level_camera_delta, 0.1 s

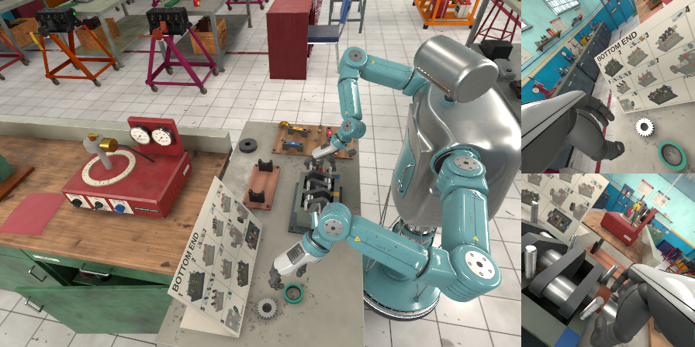R 175 854 868, -2 99 -13, -98 1 21, 32, tips 16 14 109, 16 79 109, 6 44 63. L 19 735 365, 0 100 0, 91 0 40, 40, tips 15 -19 124, 24 -74 126, 7 -74 125. Base. Camera 938, -5 70 71, 100 7 0

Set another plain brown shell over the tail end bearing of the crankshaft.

R500500500500500500499t500501498i500498500m500499508 L500500500500500500499t500500500i500500500 B500500500
